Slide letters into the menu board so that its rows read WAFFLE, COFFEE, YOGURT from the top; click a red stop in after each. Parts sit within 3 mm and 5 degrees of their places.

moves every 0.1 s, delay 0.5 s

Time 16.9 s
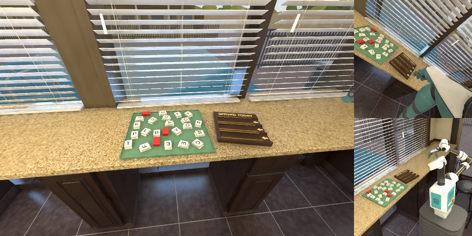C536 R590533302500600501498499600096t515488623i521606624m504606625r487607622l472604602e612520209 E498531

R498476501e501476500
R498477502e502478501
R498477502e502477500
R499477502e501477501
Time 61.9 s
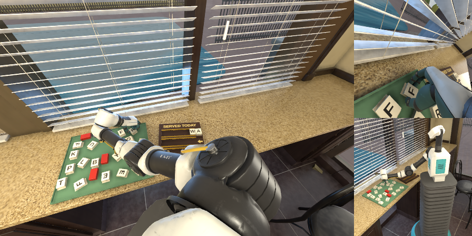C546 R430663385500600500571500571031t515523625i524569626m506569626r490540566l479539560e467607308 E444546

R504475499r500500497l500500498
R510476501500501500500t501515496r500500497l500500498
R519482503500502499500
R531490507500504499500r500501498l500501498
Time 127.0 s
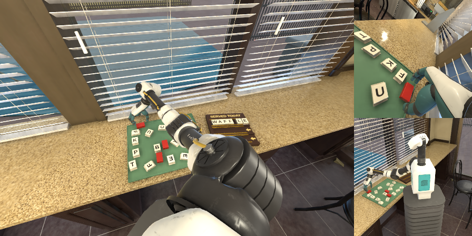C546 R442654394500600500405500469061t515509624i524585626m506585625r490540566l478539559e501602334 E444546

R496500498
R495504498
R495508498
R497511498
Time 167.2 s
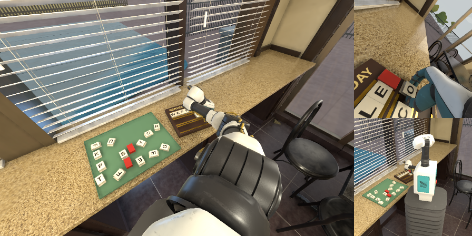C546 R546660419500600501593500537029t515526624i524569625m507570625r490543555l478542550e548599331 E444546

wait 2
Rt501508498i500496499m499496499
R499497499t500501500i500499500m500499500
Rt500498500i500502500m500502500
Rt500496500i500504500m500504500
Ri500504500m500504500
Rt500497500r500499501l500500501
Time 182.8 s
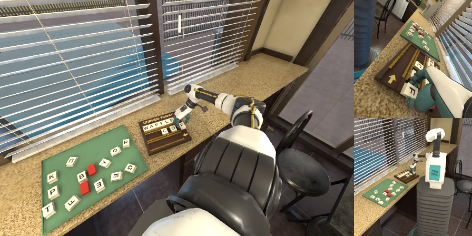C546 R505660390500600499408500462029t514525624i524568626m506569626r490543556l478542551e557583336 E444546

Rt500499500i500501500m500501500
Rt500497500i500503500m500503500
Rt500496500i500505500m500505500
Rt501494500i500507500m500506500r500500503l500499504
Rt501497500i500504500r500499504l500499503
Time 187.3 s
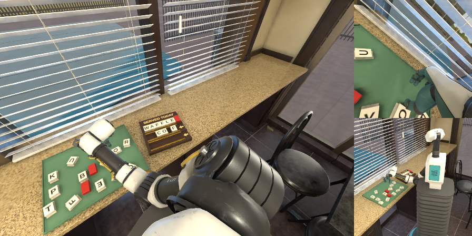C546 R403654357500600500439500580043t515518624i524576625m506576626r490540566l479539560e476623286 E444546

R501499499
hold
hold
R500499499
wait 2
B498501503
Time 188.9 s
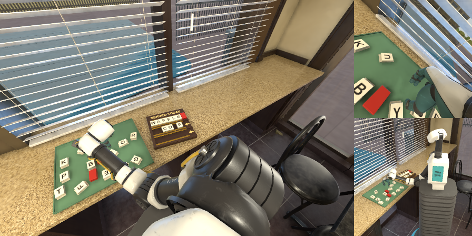C546 R404654355500600500440500580043t515518624i524576625m506576626r490540566l479539560e477623283 E444546

B485509524
hold
hold
hold
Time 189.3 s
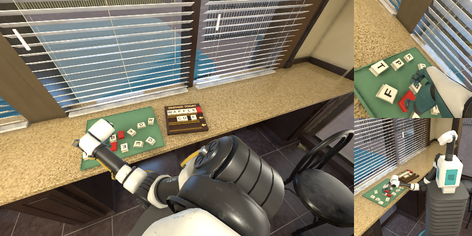C546 R404654358500600500440500580043t515518624i524576625m506576626r490540566l479539560e476623287 E444546

hold
hold
hold
R502498499
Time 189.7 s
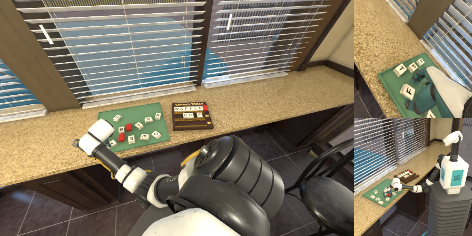C546 R403654358500600500440500580043t515518624i524576625m506576626r490540566l479539560e476623287 E444546

R501501503
R501506505
R501510504
R501512502
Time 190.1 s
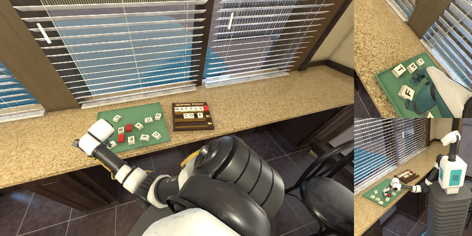C546 R404654357500600500440500580043t515518624i524576625m506576626r490540566l479539560e476623285 E444546

R501513499
R501511498
R501508498
hold
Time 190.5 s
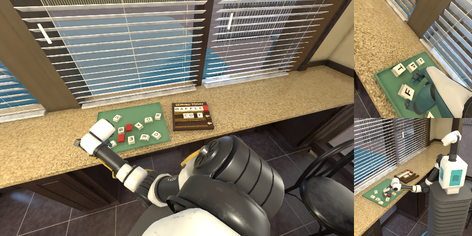C546 R404657359500600500440500580043t515518624i524576625m506576626r490540566l479539560e477623287 E444546

hold
hold
R500498499
hold
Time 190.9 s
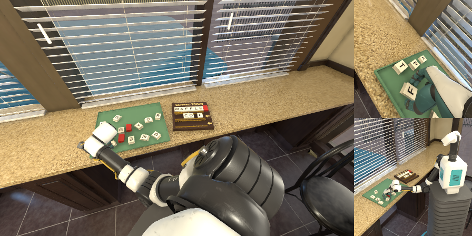C546 R404662359500600500440500580043t515518624i524576625m506576626r490540566l479539560e478623287 E444546

Rt500511500i500488500m500488500
hold
Rt500504500i500498499m500496499
Rt501505499i499500499m500500498r500500499l500500499
Rt501512497i499497499m500497498r500500497l500500497
Rt501516495i499492498m499493497
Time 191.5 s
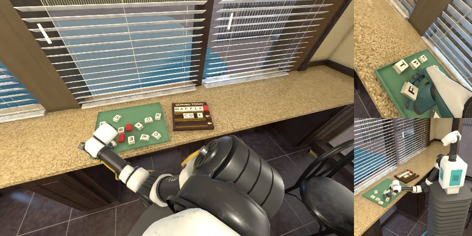C546 R404662359500600500440500580037t515521624i524573626m506573626r490540566l479539560e478624287 E444546

R500495499t501514496r500500497l501501497
R500489499t501515497i499490498m500490498r500500497
R501481499501501500500m500491498l501501498
R503475499t501516496r500500497l500500498
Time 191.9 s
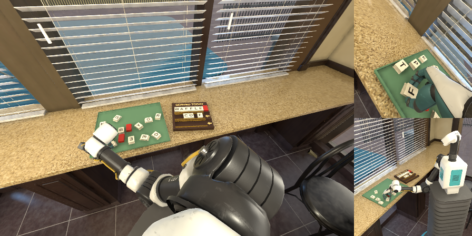C546 R404662359500600500440500580030t515525624i523570625m507570625r490540565l479539558e478624287 E444546

R508477501500503500500i499492498l500500498
R514484504500506500500r500501497l500500498
R524492508500510500500
R532496512500514500500r500501498l500501498
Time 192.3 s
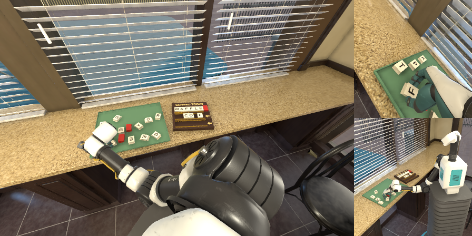C546 R404659359500600500440500580029t515525624i523568625m506569625r490540561l479540555e478623287 E444546

R540498515500517500500
R547499517500520500500
R553498519500523500500r499501499l500501499
R559498522500526500500
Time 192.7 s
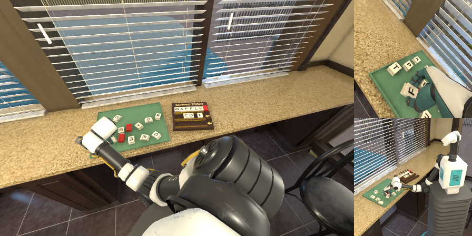C546 R409653361500600500446500584029t515525624i523568625m506569625r490541558l479540553e479624287 E444546

R564498524500528500500
R568499525500529500500
R571498527500531499500
R574498528500532499500
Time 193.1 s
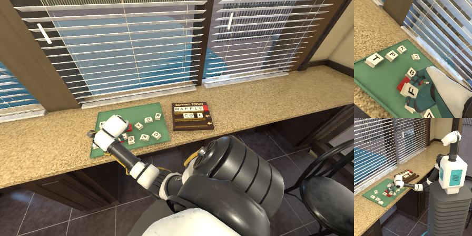C546 R427653367499600500469500595029t515525624i523568625m506569625r490542557l478542551e489628290 E444546

R575498529500533500500
R577498529500533500500
R577498529500534500500
R577498529500534499500
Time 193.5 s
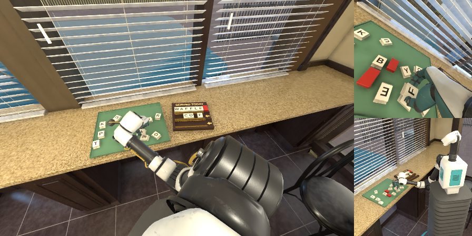C546 R453653377499600500508500600029t515525624i523568625m506569625r489542556l478542551e506629299 E444546

R575498529500533499500
R573497528500532499500
R570498527500531500500
R568498526500530500500
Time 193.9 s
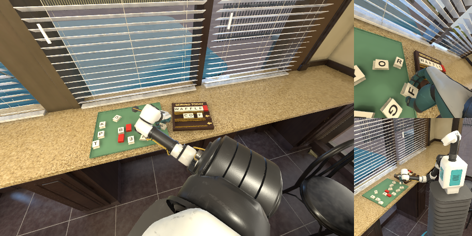C546 R482653388499600500550500587029t515525624i523568625m506569625r489542556l478542551e527623312 E444546

R563498524500528500500
R558497522500525500500
R552498519500523500500
R546498517500520499500
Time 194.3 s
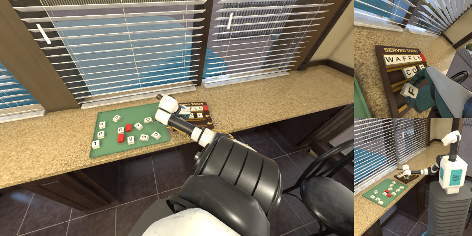C546 R511653399499600500581500558029t515525624i523568625m506569625r489542556l478542551e545609323 E444546

R538499514500517499500
R531500511500514499500
R522500507501510500500
R513500503501506500500
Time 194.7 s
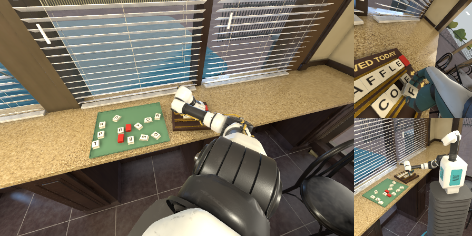C546 R534653408499600500596501526029t515525624i523568625m506569625r489542556l478542551e551597330 E444546

R506499501
R502498499500501499500
R500498498
hold
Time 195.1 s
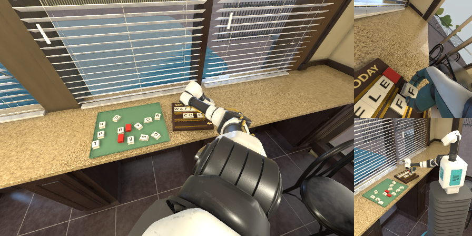C546 R547654413499600500600501507029t515525624i523568625m506569625r489542556l478542551e548596333 E444546

hold
hold
hold
R499497499
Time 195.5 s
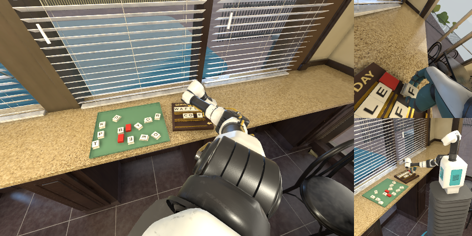C546 R549654413500600500600500504029t515525624i523568625m506569625r489542556l478542551e547596333 E444546

hold
Rt500517495i500492498m500493497r500501500
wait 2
B500499499
B500498498
B500497498
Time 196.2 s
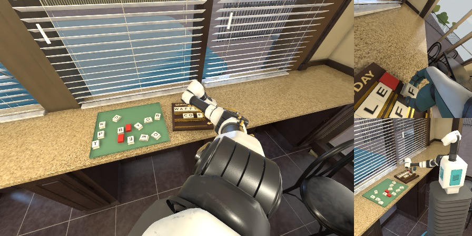C546 R548654413500600500600500504029t515525624i523568625m506569625r489542556l478542551e547596334 E444546

hold
hold
Rt503516496m499492498
hold
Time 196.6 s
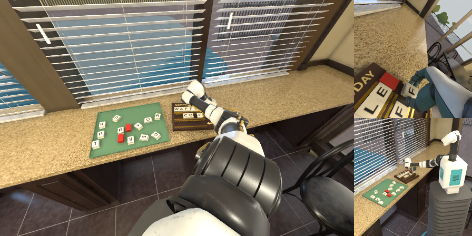C546 R549654414500600500600500504029t513525624i524568625m507569625r490543556l478542551e547596334 E444546

hold
hold
hold
R500500498500501500500
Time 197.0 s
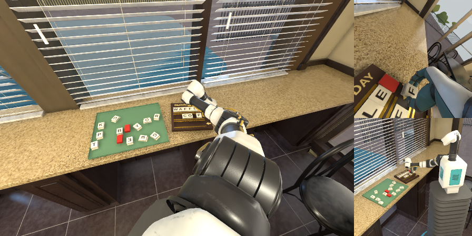C546 R548654413500600500600500504029t513525624i524568625m507569625r490543556l478542551e546596333 E444546

R500501498
R500503498500502500500
R500504499500502500500
R500505499
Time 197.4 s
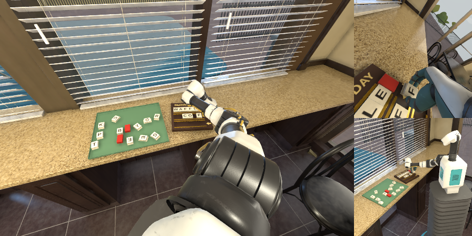C546 R548654414500600500600500504029t515525624i524568625m506569625r490543556l478542551e547596334 E444546

R500503499501501500500
R500501498
hold
hold
